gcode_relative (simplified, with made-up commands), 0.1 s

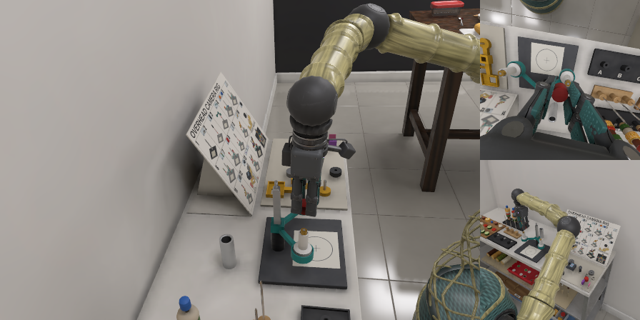R 705 325 994, 4 -3 -100, 15 99 -2, 26. Camera 706 971 1529, 16 -82 -55, -99 -14 -8

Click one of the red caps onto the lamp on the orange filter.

G91 G1 X0.8 Y5.8 Z-10.7 A0.0 B0.0 C0.0 S15.0
